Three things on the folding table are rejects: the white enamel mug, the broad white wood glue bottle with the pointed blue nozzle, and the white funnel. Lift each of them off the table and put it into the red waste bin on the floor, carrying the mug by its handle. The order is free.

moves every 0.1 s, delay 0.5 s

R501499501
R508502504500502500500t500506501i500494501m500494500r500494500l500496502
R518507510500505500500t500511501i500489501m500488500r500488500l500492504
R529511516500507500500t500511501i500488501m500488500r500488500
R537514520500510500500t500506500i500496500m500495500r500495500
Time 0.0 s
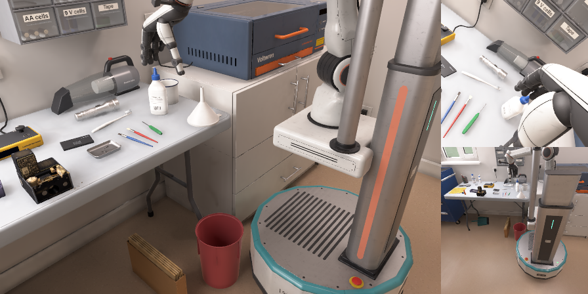C530 R452575515500600500426500567136t521485675i530648677m506649678r482650673l460647646e580498522

R541516522500511500500t500505500i500496500m500495500r500495500l501497502
R541517523500511500500t500506501i500498500m500498500r500497500l501496502
R536515520501510499500t500517502i500491501m500495500
R528511516501508499500t500502500i500501500m500499500l500502499
R517507509t500509500i500496500m500497500l499500500
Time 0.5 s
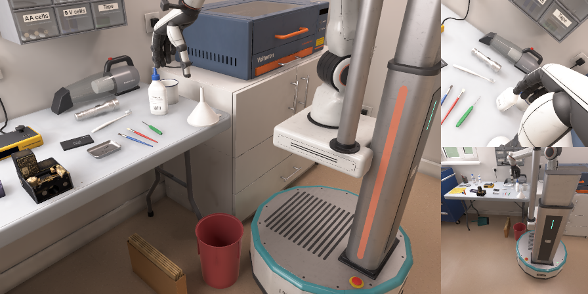C530 R461579520500600500431500573120t521496677i530636678m506637678r482638673l460640650e585497524

Rt500491499i500503499m500501500l500499500
R502500501501501499500t500493499l500498501
Rm500501500
R500499500500500499500t500497499i500499500m500499500l500496502
R500507499t500505500i500494500m500494500r500494500l500493503
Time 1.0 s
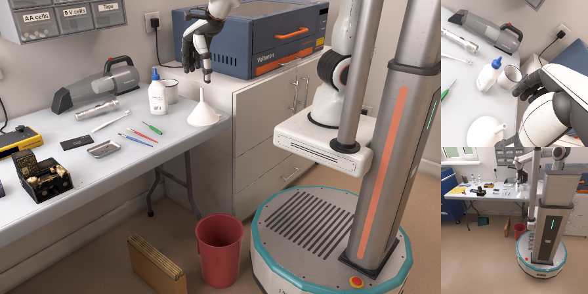C530 R479587530499600499445500584104t521507678i530632679m506633678r482635673l461637651e599497527

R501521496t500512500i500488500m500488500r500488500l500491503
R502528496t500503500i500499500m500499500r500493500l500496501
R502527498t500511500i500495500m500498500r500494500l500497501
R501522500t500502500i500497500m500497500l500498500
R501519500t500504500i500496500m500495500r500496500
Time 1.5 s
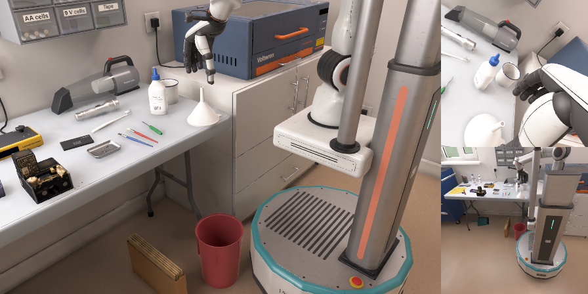C530 R480588530500600500446500584112t521500676i530632678m506633678r482635673l461634652e600497527

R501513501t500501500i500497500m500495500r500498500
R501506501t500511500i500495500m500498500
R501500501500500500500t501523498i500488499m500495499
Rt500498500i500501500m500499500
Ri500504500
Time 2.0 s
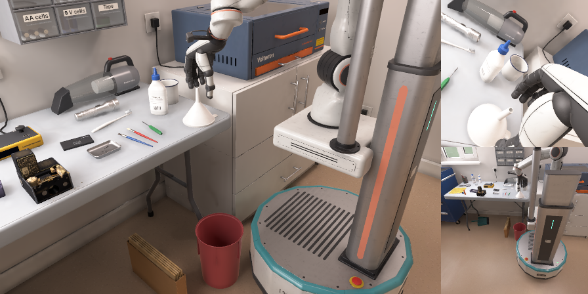C530 R480601529500600500446500584091t521511677i530622678m506624678r482623673l461625655e595497526

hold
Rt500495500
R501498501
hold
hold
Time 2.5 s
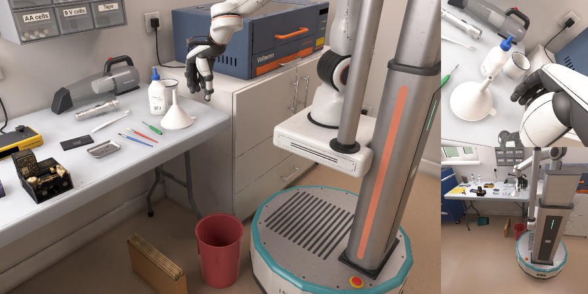C530 R480604529500600500446500584075t522522676i530617678m506620678r482622673l461625655e593497526

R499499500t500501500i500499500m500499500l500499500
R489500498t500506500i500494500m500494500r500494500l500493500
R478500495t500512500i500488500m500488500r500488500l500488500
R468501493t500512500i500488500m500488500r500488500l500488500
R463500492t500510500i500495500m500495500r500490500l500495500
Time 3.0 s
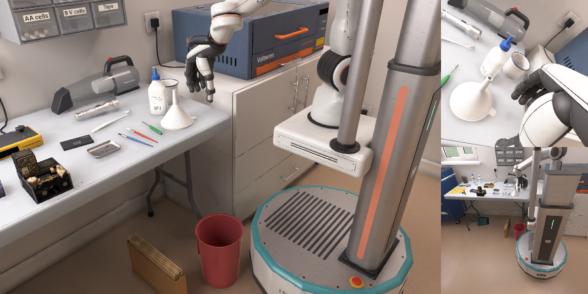C530 R480604529500600500446500584087t521512677i530620678m506621678r482622673l461625655e594497526

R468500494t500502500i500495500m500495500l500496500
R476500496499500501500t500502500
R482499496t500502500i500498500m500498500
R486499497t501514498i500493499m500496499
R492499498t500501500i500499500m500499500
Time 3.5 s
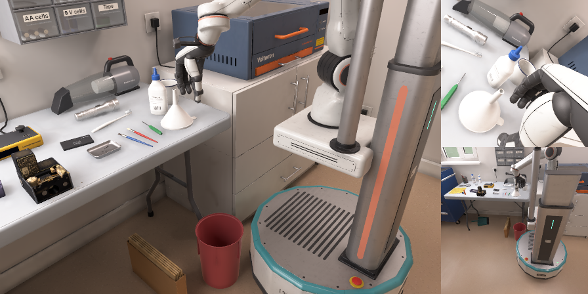C530 R469604526501600500446500584063t521524677i530608678m506609678r482610673l461612655e585497524

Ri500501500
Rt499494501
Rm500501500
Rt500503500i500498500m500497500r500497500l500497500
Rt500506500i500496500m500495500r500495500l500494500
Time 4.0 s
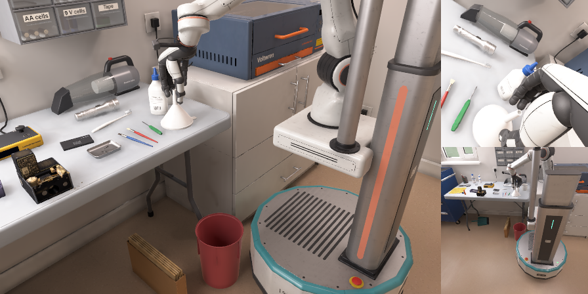C530 R458604524501600500446501584049t522533676i530602677m506604678r482606673l461609655e572500521

Ri500496500r500495500
Rt500505500i500496500m500495500r500495500l500495500
Rt500504500i500496500m500495500r500495500l500495500
Rt500504500i500496500m500495500r500495500l500495500
Rt500504500i500496500m500495500r500495500l500495500
Rt500505500i500496500m500495500r500495500l500495500
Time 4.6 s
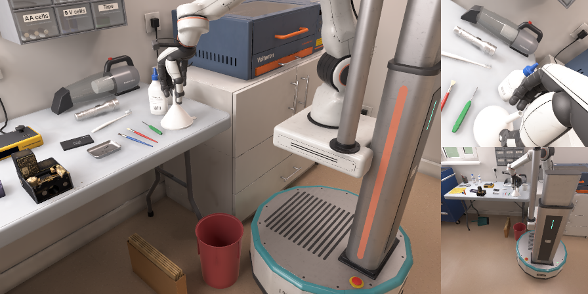C530 R457604524500600500446501584050t521531677i530603678m506602678r482604673l461606655e572500521

Rt500505500i500496500m500495500r500495500l500495500
Rt500505500i500496500m500495500r500495500l501495500
Rt500505500i500496500m500495500r500495500l501495500
Rt500505500i500496500m500495500r500495500l500495500
Rt500505500i500496500m500495500r500495500l500495500
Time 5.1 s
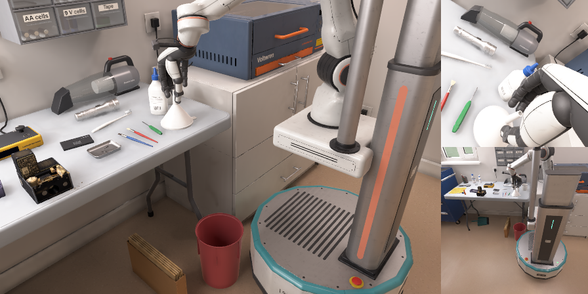C530 R457604524500600499446501584036t522538677i530597678m506594678r483596673l460598655e572500521

Rt499505500i500496500m500495500r500495500l500495500
Rt499505500i500496500m500495500r500495500l500495500
Rt500505500i500496500m500495500r500495500l500495500
Rt500500499i500496500m500499499r500495500l500495500
Rt500500499i500496500m500500499r500495500l500495500
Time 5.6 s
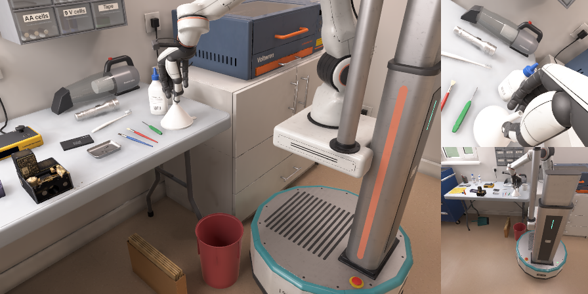C530 R457604524500600499446501584022t522545677i530591678m506586678r483588673l461590655e572500521

Ri500495500r500495500l500495500
Ri500495500r500495500l500496500
Ri500495500
Ri500495500
Ri500495500
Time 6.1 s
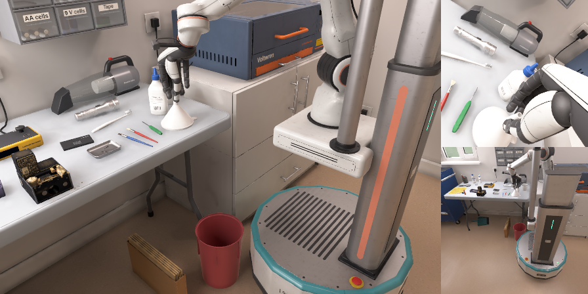C530 R457604524500600500446501584011t521550677i530584678m506581679r483580673l461582655e572500521

Rt500504499i500499499r500501500l500501500
Rt501510497i500498498m500498499
Ri500498498
Rt501509498i500496499m500497499
Rt501509498i499495499
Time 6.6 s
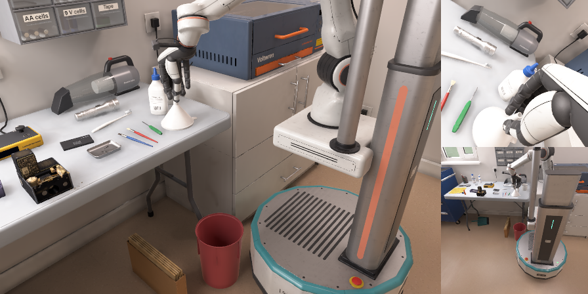C530 R457604524500600500446501584009t521549676i530578678m506582678r482574673l461577655e572500521

R501497500
R501487501t501509497i499494498m500495498r500499500l500499500
R501476500m500494498
R507469495t501510497i500493497
R515469490t500509498i500494498
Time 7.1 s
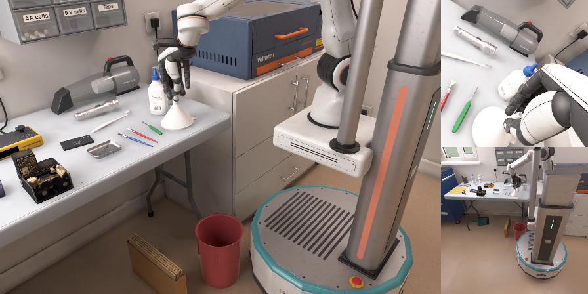C530 R457604524500600500446501584006t522552676i530577678m506582678r482575673l461578655e572500521

R518476488
R517487488499500499500t500511496i499495498m501494497
R511496493t500513496i499494498
R504499498t500514496m501493497
Rt500511497i500495498
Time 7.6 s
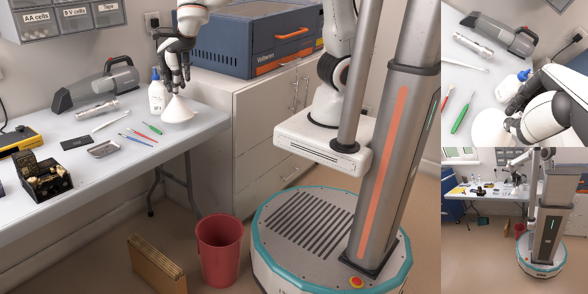C530 R458596523500600499446501584004t522553676i530576678m505582678r482574673l461577655e576499522

Rt499508497i500496498m500494497
R503499499t499508497
R513498492499500499500
R526497483499500498500m501494498
R536499475498500498500
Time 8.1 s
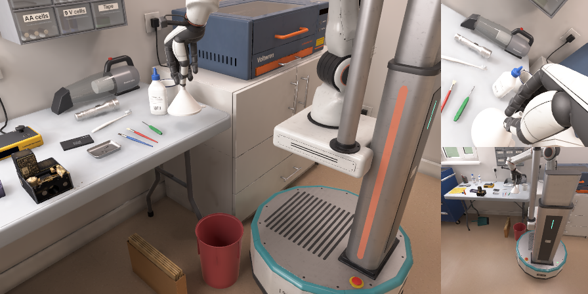C530 R465589518501600499446501584003t522554676i530575678m506582678r483574673l461577655e582498522

R542505470498500498500t499510497i499496499
R543512470498500497500t500512497i499495499m501493497
R542519472498500497500t500513496i499494498m501492496
R538528475498500497500
R534535479t500514495i499493497m500491496r500499500l500498500
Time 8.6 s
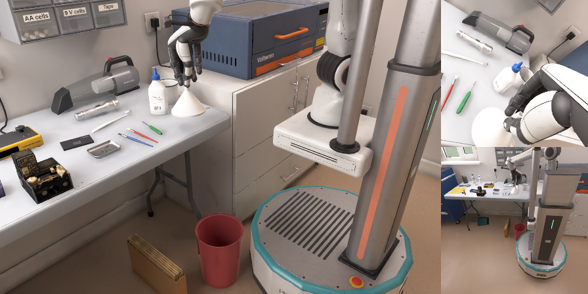C530 R470589514502600498446503584003t522553676i530575677m505582678r482574673l461577655e586497523

R527543485499500497500
R522549490
R516553495500500499500
R513553498
R510553501500500499500
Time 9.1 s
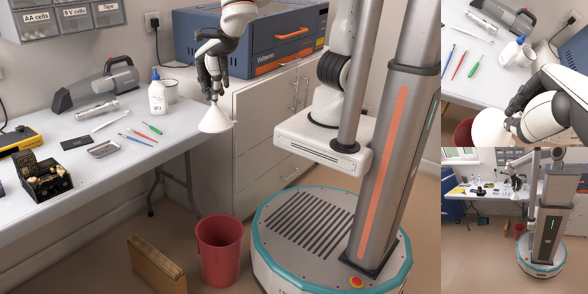C530 R493597498505600495446507584003t522554676i530574677m506582678r483574673l461577655e595497526

R508553502501500499500
R506554503501500500500
R505554504t499513496i500494498m501490496
R503553506500500500500
R502553508501500500500
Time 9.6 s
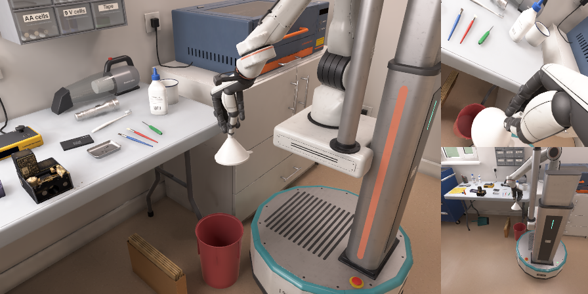C530 R504624493507600496446507584003t522554676i529575677m505582678r483573673l460575655e588497521

R500553509501500500500
R499553509500500500500
R497553511500500499500
R496553513
R494552513499500500500
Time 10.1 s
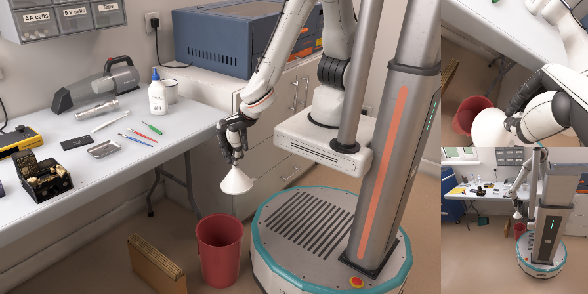C530 R506654495509600498446507584003t522554676i530574677m505581678r483573673l460575655e570503507

R494551514499500499500
R494543513
R495532510499500501500
R497517505499500501500
R499505502t498514495
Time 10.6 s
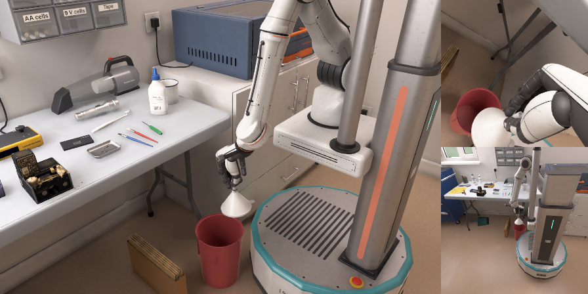C530 R505684500511599499447507584002t522554676i530574677m505581678r483573673l460575655e546519493

hold
Rt497509497i500497499m501492496
hold
hold
R490509506i499498499
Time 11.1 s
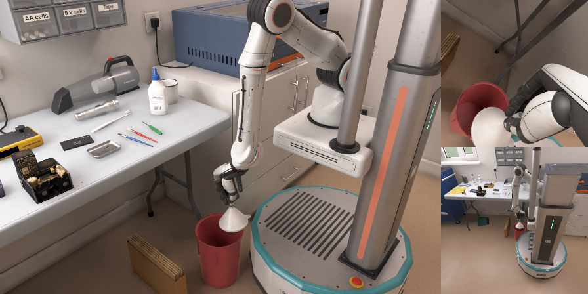C530 R503704505513599497447510584002t522554676i530574677m505581678r483573673l460575655e531535490

R479521512
R471531516
R471536516501500501500t499511497i500497499m501491496
R480544511t499512496i500496499m501490496
R492550505t499514495i500495498
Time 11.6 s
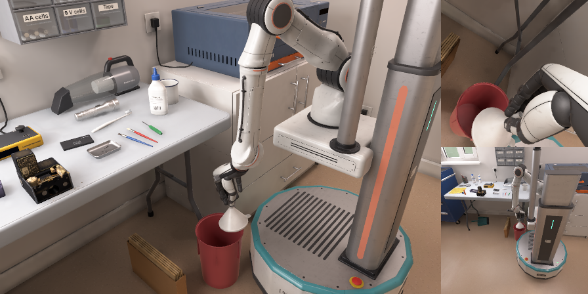C530 R503704505512599497447509584003t521553676i530574677m505582678r483573673l460575655e531535490

R499553502
R500554500m502489495
R500554500t499513496i499496499
R501554500
R501553500
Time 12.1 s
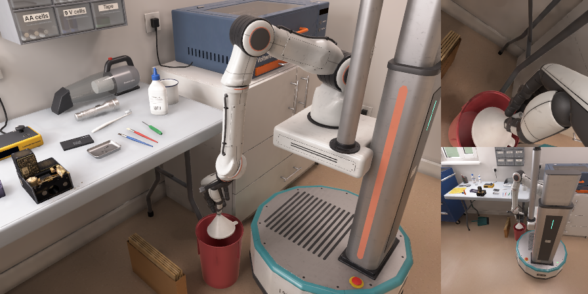C530 R490722512513599498446509584003t521553676i530574677m505582678r483573673l460575655e519553495

R501553500
R501551500
R500545500
R500535499
R500524499
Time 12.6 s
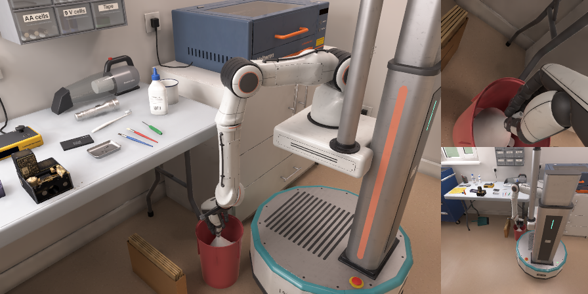C530 R489752513513599498447509584003t521553676i530573677m506582679r483573673l460575655e513583493

R500519500
R500517500
R501511500
hold
R500499500t499512496i500498499m500489495
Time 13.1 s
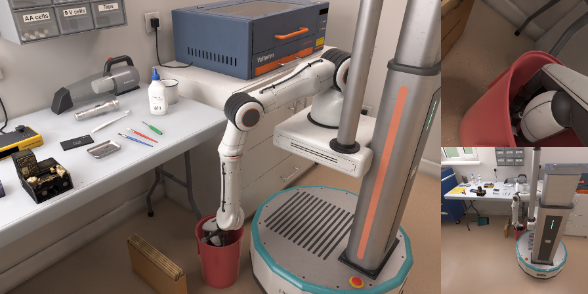C530 R490778513513599498447508584003t521553676i530573677m506582679r483573673l460575655e516609494

Rt499509498i500499500m500491496
hold
hold
Rt500505498i500499499m500495498
Rt500500499i500500499m500499500
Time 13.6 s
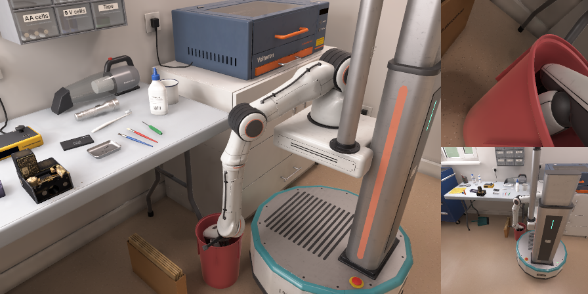C530 R490785513512599498447508584003t521553676i530573677m506582679r483573673l460575655e518617494

Rt500499500i500501500m500501500r500501500l500501500
Rt500499500i500502500m500502500r500502500l500502500
Rt500498500i500503501m500502500r500503500l500503500
Rt500497499i500504500m500503499r500504500l500504500
Rt500492500i500513500m501507499r500510499l500510500
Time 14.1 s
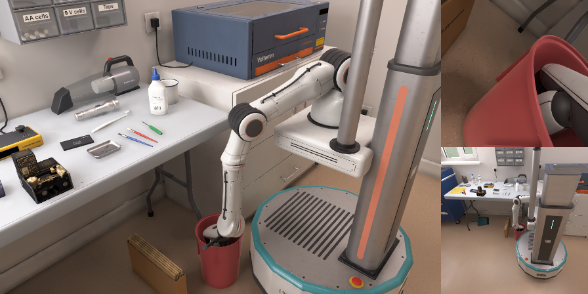C530 R490785513512599498447508584003t521553677i530574678m505582679r483573673l460575655e518616494

Rt500491500i500514500m501507499r500509499l500515500
Rt500494501r500511500
Rm500501500r500510501l500509500
Rr500507501
hold
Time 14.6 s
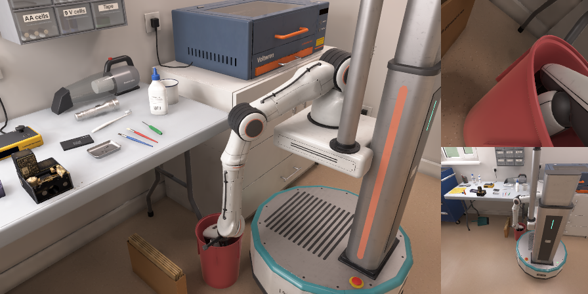C530 R490785513512599498446508584009t521550676i530577678m505585679r483576673l461578655e518616494

hold
hold
R500483500t500501499i500499500m500499500r500499500l501499500
R500466500
R499453500
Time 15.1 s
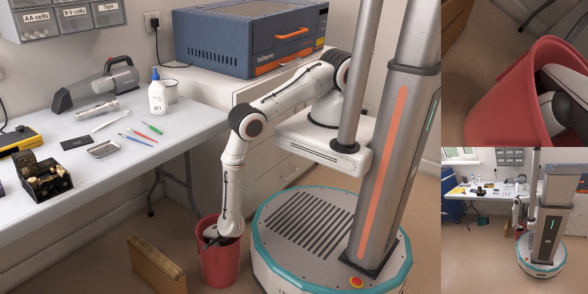C530 R490785513512599498446508584028t521542677i530591678m506591678r483591673l460594655e518616494

R501448500
R500444500
R500443500t500496500i500504500m500504500r500504500l500504500
R500444501t500491500i500510500m500509500r500509500l500509500
R501444500t500486500i500515500m500514500r500513500l500514500
R505445495t501484500i500516500m500516500r500514500l500516500
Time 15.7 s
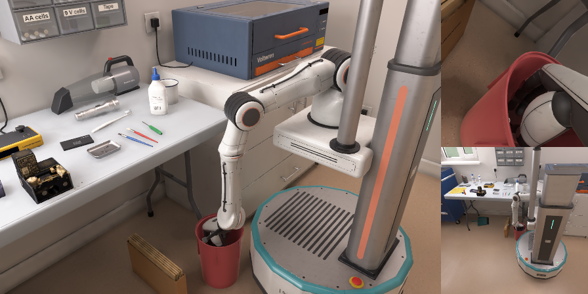C530 R490773513511599498446508584026t521543676i530590678m506590678r483591673l461594655e515604493

R509446490501501500500r500512500
R513448486502502501500
R516449484503503501500
R516448485503504501500
R515447486502505501500
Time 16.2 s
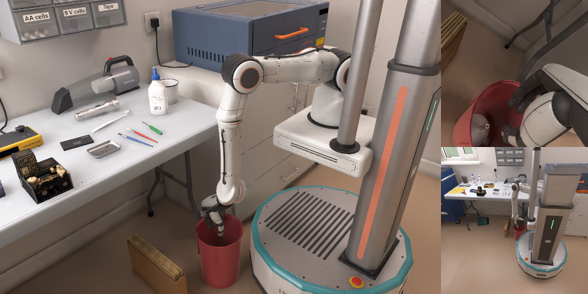C530 R489743512511599498447508584043t521535676i530599678m506599678r482599673l461603655e514573492

R514447487502505501500
R513446488502505501500
R512446490502505501500
R511446491502505501500
R510446492502505501500
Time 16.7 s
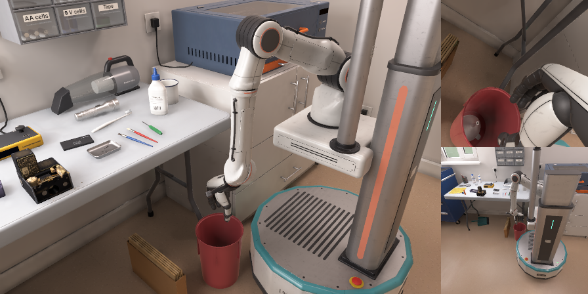C530 R496714505508600502450502587065t522523676i530610678m506610678r482611673l461614655e526547486

R509446493501506502500
R508445494501506501500
R506444496501506501500
R504445498501506501500
R502444500501506501500
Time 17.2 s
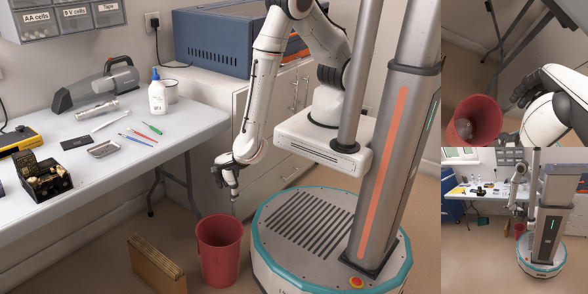C530 R503685499503600505459497591065t522523676i530610678m506610678r482611673l461614655e545524488

R498445503501506501500
R494445506501506500500
R489447511500506500500
R484450516500506500500
R478454522500506500500
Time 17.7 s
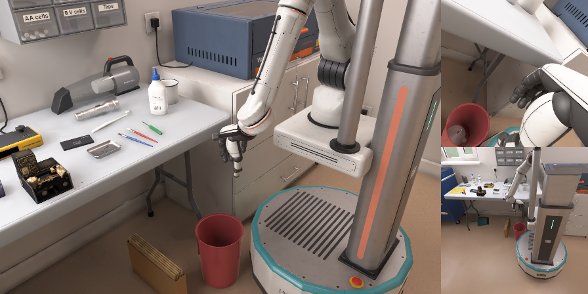C530 R506655496500600507469494595065t522523676i530610678m506610678r482611673l461614655e564507499

R473458525500506500500
R470461528500506501500
R468464530500505501500
R467467531500505500500
R465468532500505500500
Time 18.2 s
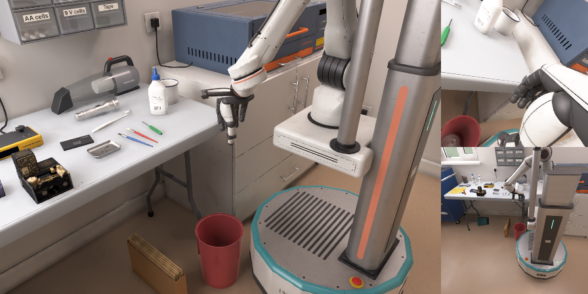C530 R501626501500600507479493598065t522523676i530610678m506610678r482611673l461614655e578499513

R464470532500504501500
R463472532500504501500
R463473531499504501500
R461474531499504501500
R461475531499504501500
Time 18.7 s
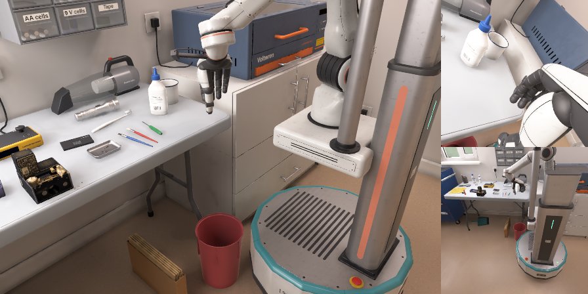C530 R485605515500600505489495599065t522523676i530610678m506610678r482611673l461614655e578499518

R459477530499503501500
R458479527499503501500
R457481525499503501500
R461485521499502502500
R470490515499501502500
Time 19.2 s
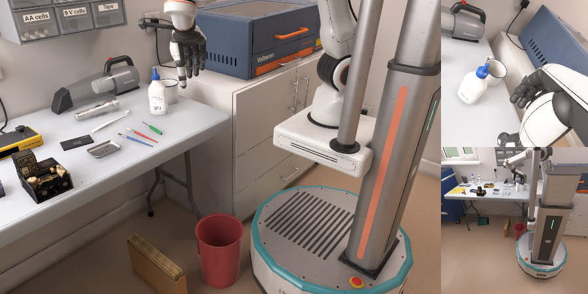C530 R464590532501600503497497600065t522523676i530610678m506610678r482611673l461614655e567501520

R484494507
hold
hold
hold
R501499500
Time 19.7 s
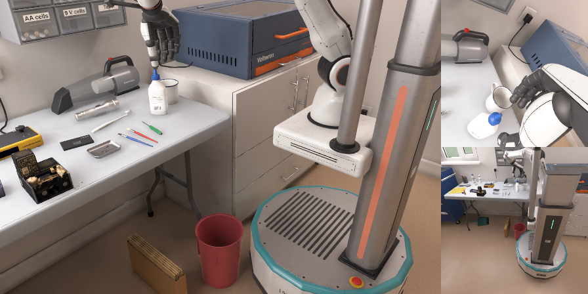C530 R441579546502600500503500600065t522523676i530610678m506610678r482611673l461614655e547511522

hold
R502505499500503501500
R502517496501506501500
R502530495501507500500
R502539496500506500500
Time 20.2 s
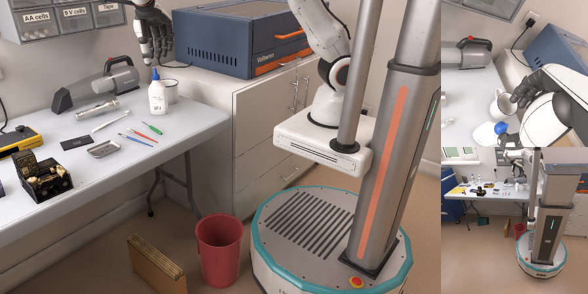C530 R437578548500600499503501600065t522523676i530610678m506610678r482611673l461614655e544513522

R503539498
R503533499500501500500
R502524500t500505500i500496500m500495500r500495500l500495500
R501519500
R501512501t500502500i500499500m500499500
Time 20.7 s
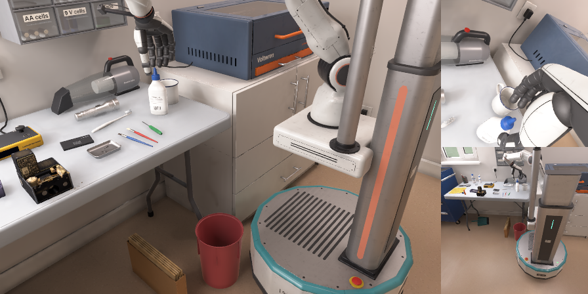C530 R437588546500600500511500599065t522523676i530610678m506610678r482611673l461614655e542515522

R501505501t500506500i500497500m500499500
Rt499500500i500499500
Rt500506500i500496500m500497500
Rt500498500i500500501m500499500
hold
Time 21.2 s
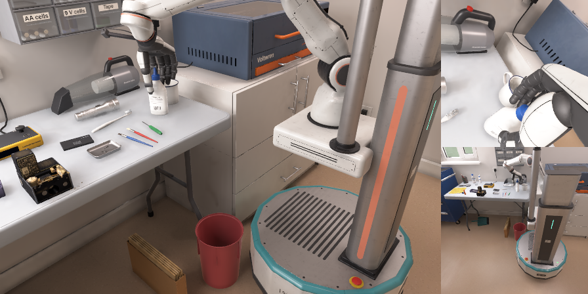C530 R437604546500600500513500599057t522527676i530606678m506606678r483607673l461609655e539517521

Rt500501500i500498500m500497500r500497500l500498500
Rt500508500i500491499m500492500r500491500l500492500
R502499500t500511500i500486499m500488500r500488500l500488500
Rt500510500i500488500m500488500r500487500l500488500
Rt500509500i500499500m500501500r500494500l500494500
Rt500504499i500500499m500501499r500497500l500497500
Rt501514496i499494498m500498498
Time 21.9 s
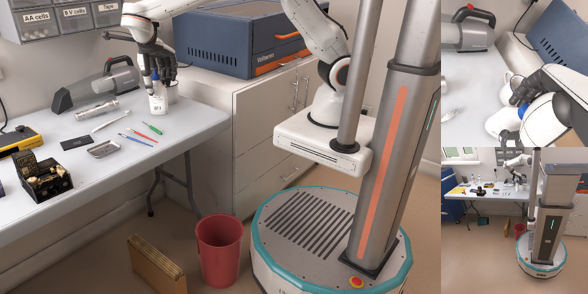C530 R437604546500600500513500599054t522529676i530605679m506604678r483606673l461608655e538517521

Rt502520493i499486496m500491497
R501497500t502521493i499486496
R501487500t502522494i500484496m500489497r500498500l500497500
R503475499r500497500
R510467493499499500500
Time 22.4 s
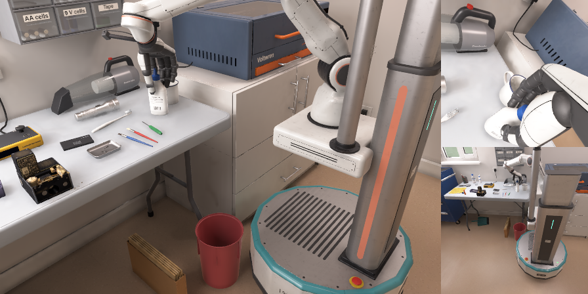C530 R437604546500600500513500599035t522540677i530596678m506597678r483592673l461595655e539517521

R517467487498498499500i499485496m501491497
R519476485498497499500
R517486487
R511494492499499499500
hold
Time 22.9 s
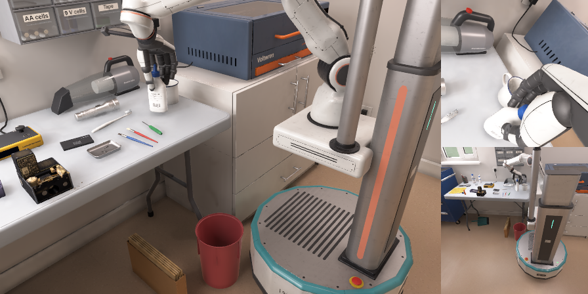C530 R438600546500600500513500599032t522541676i530594678m505595678r483590673l461592655e540516521

hold
hold
R513497491499498499500
R526496481498497498500
R535496472497496499500
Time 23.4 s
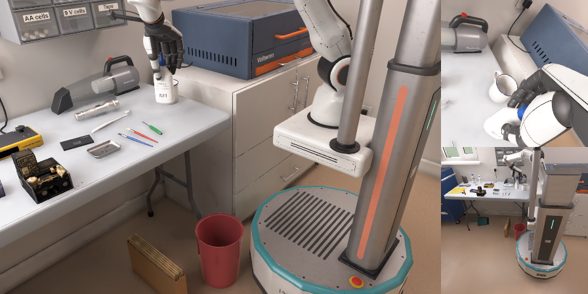C530 R445589539500600498510502600032t522541676i530593678m506594678r483588673l461592655e549510520

R540499468496495498500
R543503467496494498500
R543507467496494498500
R542511467496494497500
R540514468496494497500
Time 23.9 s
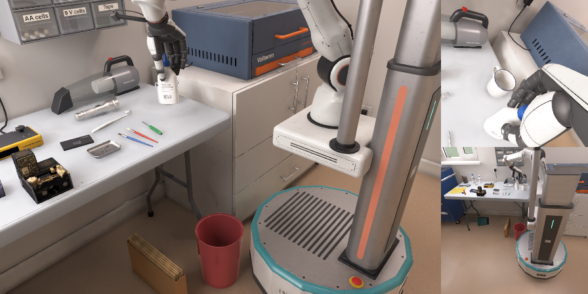C530 R451589535502600496507504600032t522541676i530593678m506594678r483588673l461592655e553508520

R539520470496494498500
R537526472497494498500
R533532475497494498500
R530537478497494499500
R527541481498494499500
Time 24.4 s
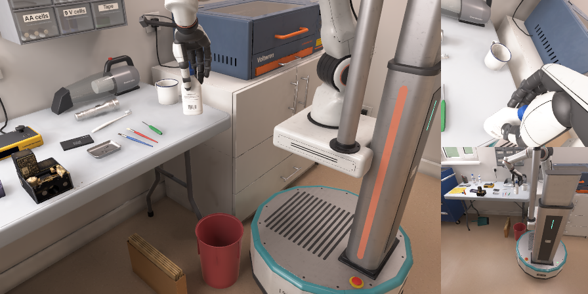C530 R473593517506599490496510599032t522541676i530593678m506594678r483588673l461592655e572500519

R524544484499494499500
R521547486498494499500
R519548489498494500500
R516549491498495500500
R513550493498495500500
